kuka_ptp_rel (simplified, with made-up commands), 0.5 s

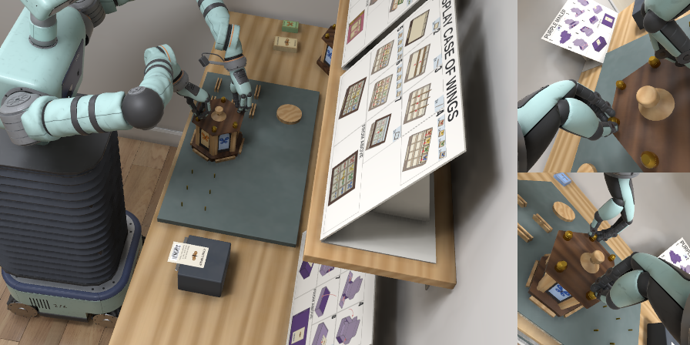R joints 119 35 -91 115 99 -99 144, 448 27 976, 1 0 -100, 100 -7 1, 0, tips 11 40 102, 20 42 106, 5 47 106. L joints 106 60 -93 99 106 -46 28, 560 81 970, 0 -1 -100, -66 75 -1, 6, tips 13 -28 105, 20 -47 105, 5 -47 105. Torso joints 202. Base. Camera 636 -1214 2199, 0 65 -76, 99 10 9

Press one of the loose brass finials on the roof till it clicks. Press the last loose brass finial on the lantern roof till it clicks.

R: PTP_REL {A1 -0.25, A2 0.83, A3 -0.12, A4 0.89, A5 -0.18, A6 0.17, A7 -0.03}
R: GRIP(42.1)
R: SET_thumb({thumb_x 0.1, thumb_y -25.9, thumb_z 0.9})
R: SET_index({index_x 0.3, index_y 23.7, index_z 0.5})
R: SET_middle({middle_x 0.2, middle_y 20.2, middle_z 0.7})
L: PTP_REL {A1 0.97, A2 1.31, A3 -0.29, A4 1.08, A5 1.39, A6 -0.47, A7 -0.35}
L: GRIP(12.5)
L: SET_thumb({thumb_x -0.4, thumb_y 6.1, thumb_z 1.1})
L: SET_index({index_x 0.5, index_y -4.1, index_z 0.5})
L: SET_middle({middle_x 0.2, middle_y -4.1, middle_z 0.4})
SET_torso({t1 5.2})
